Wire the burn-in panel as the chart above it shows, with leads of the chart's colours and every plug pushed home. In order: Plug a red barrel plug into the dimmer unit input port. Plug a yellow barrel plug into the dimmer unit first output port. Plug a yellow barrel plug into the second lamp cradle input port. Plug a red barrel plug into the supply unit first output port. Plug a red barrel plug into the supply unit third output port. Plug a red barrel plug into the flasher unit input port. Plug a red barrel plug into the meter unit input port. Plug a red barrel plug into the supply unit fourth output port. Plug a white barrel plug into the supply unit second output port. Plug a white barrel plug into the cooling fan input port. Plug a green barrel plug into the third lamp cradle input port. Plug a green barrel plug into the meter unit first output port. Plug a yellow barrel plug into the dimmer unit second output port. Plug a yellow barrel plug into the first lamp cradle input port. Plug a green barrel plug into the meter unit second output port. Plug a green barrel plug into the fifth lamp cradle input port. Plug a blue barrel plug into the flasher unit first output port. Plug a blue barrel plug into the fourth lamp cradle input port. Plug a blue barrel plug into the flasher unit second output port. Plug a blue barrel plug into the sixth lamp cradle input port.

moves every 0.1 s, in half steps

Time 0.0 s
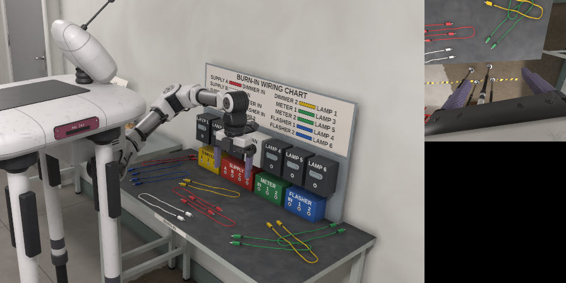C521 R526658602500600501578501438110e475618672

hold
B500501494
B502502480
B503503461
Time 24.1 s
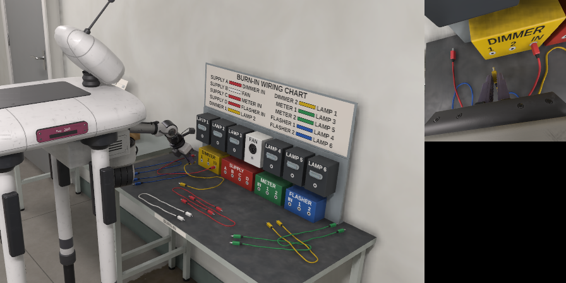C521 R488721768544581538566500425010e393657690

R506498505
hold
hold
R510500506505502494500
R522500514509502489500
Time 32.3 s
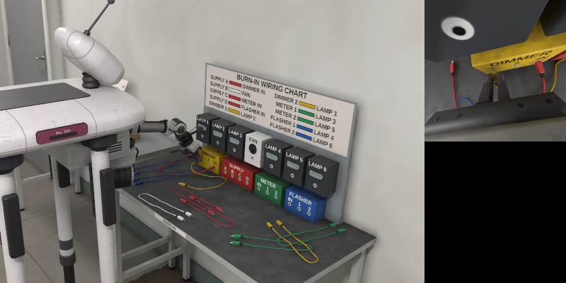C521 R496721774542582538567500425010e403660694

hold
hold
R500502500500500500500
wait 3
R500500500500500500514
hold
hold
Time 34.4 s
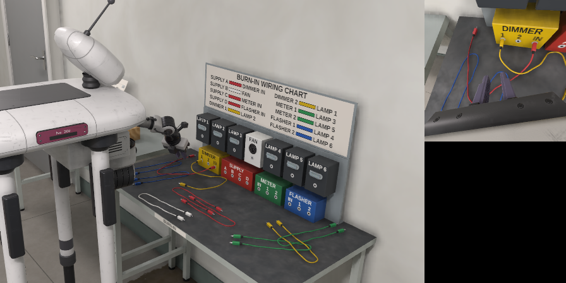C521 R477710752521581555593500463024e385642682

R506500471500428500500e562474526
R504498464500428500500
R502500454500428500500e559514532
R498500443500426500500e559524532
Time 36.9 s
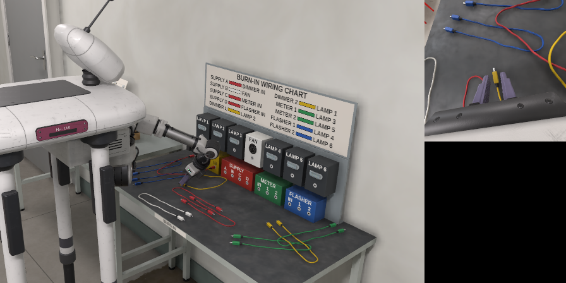C521 R481728722450581530552500586024e426648697

hold
hold
R500500500
hold
hold
R500500500500500500476
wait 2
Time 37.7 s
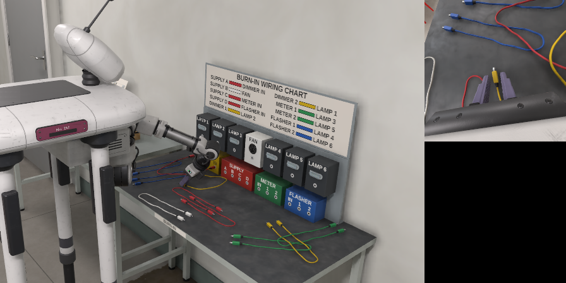C521 R481728722450581530552500586018e426649697

hold
hold
hold
R500490500
R499468502
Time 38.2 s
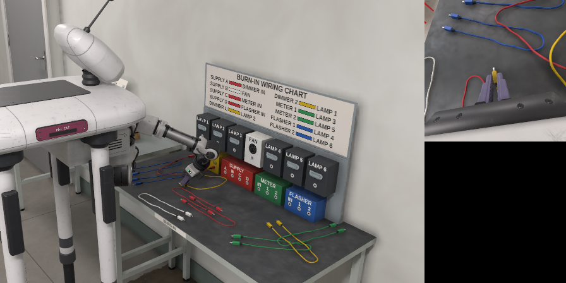C521 R481728722450581530552500586010e426648697

R496444505500510500500
R491426514500526500500e468444486
R492424525500544500500e454436480
R496436536500556500500e448444477
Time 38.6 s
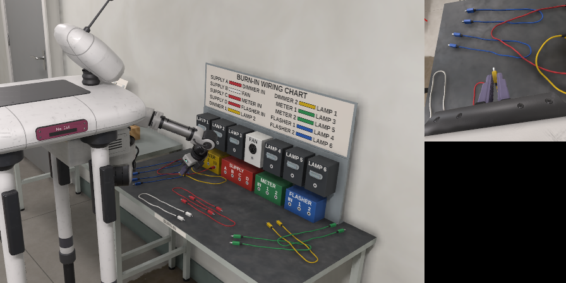C521 R480715725456581538565500576010e420639695

R504452542500564500500
R512466544500568500500e438498487
R519472542500570500500e435514490
R525476539500568500500e441506487
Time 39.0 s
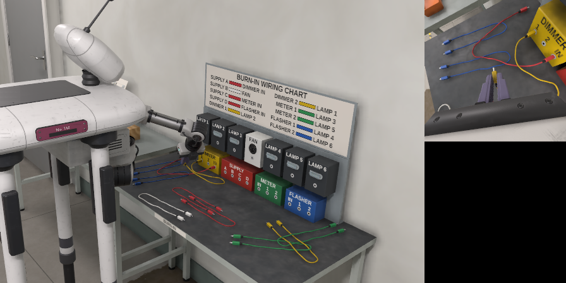C521 R482707733477581553592500539010e409636692

R526472535500568500500
R528468526500568500500
R524466518500570500500e441496477
R522466508500570500500e441496474
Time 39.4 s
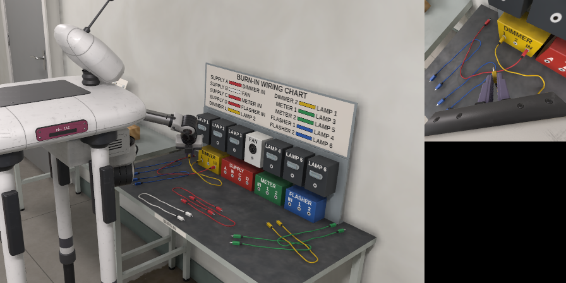C521 R487701738504581558600500492010e398635688

R518466500500570500500e442500472
R518466497498568499500e445508475
R523466498498568499500e457514482
R530466502500568500500e474522494
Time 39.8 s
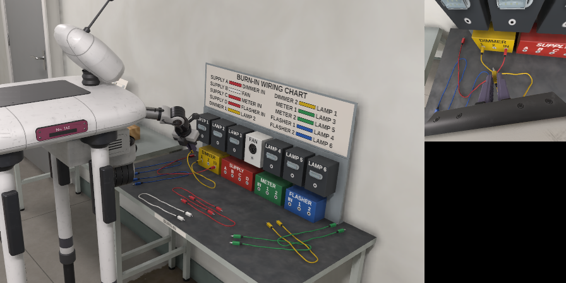C521 R491693738531581550585500448010e387636683

R544472513500558500500e502526510
R558484536500536500500e539524528
R565496547500516500500e557518535
R555502544500506500500e554512530
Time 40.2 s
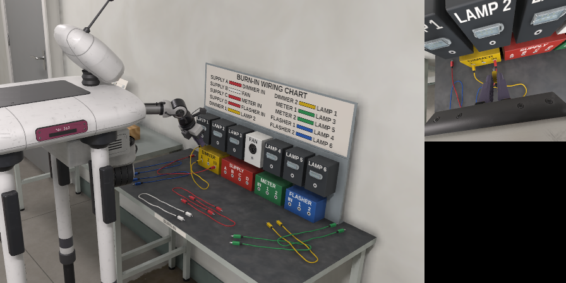C521 R501690744543581539567500426010e393641687

R534502528
R514502514
hold
hold
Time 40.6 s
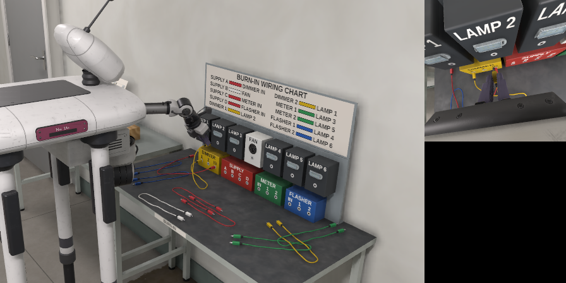C521 R506690748544581539566500425010e398642690

hold
R516500506
R534500513
R537500515
R528500516
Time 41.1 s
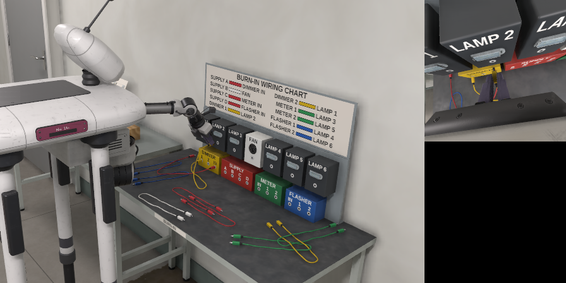C521 R510690750543581539567500425010e403643692

R520498517
R521500518e528496508
R523500519e528498508
R524500521
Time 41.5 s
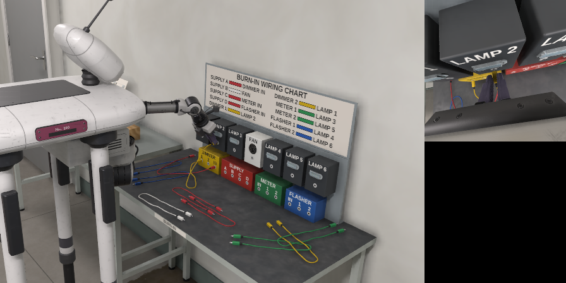C521 R514690753542582538567500425010e408642693

R523500519
R517500514
R511500509
R506500505
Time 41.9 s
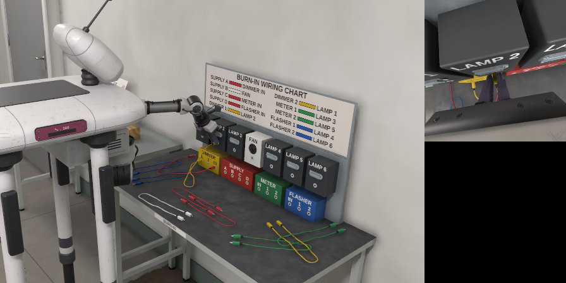C521 R515690754542583537567500425010e409643694

hold
hold
R507498504
hold
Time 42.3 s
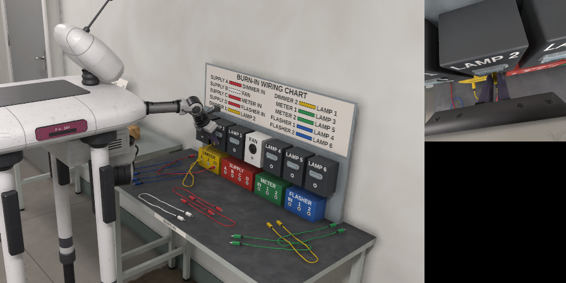C521 R515690754542582538567500425010e409643694

hold
hold
hold
R500500500500500500500
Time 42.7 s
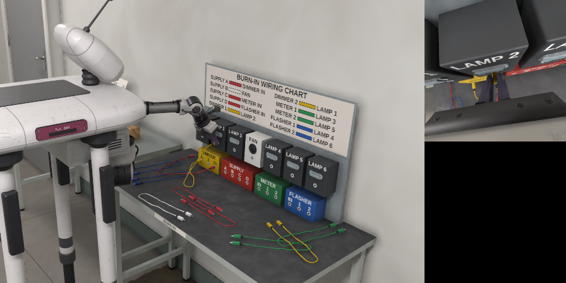C521 R515690754542582538567500426010e409643694

hold
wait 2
R502502501500500500515
hold
hold
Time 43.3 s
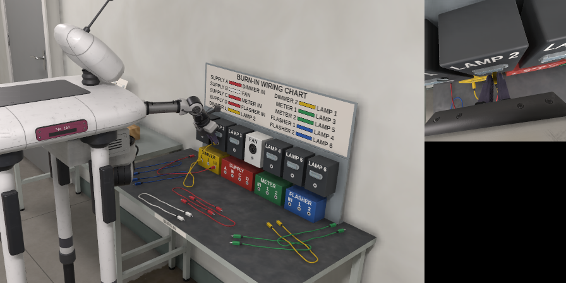C521 R515690754542582538567500426010e409643694

hold
R500500500
hold
R498498499
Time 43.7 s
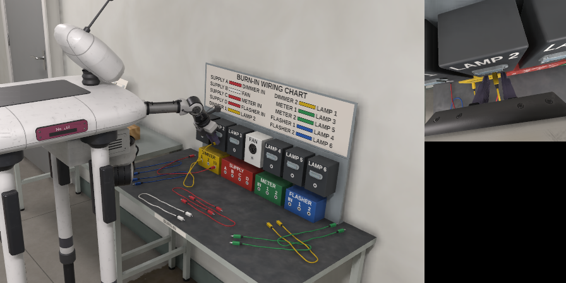C521 R515690754542582538567500425025e409643694

R491490492501500498500
R480478480503500497500
R458472462
R442476448e434476470
